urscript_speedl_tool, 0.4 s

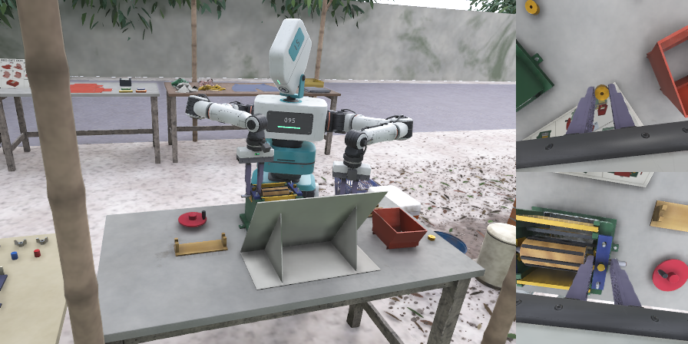R 14 590 1278, 0 100 0, -96 0 -29, 30. L 362 621 1244, 1 100 0, 99 -1 -15, 25. Base. Camera 748, 2 37 93, 100 -5 0

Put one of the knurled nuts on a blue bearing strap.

speedl(in_tool([-0.020, 0.015, -0.083, 0.00, 0.00, 0.00]), a=5) # right
rq_move(194) # right
speedl(in_tool([0.020, -0.142, -0.076, 0.00, -0.01, -1.23]), a=5) # left
rq_move(254) # left
set_base([0.000, 0.000, 0.000])
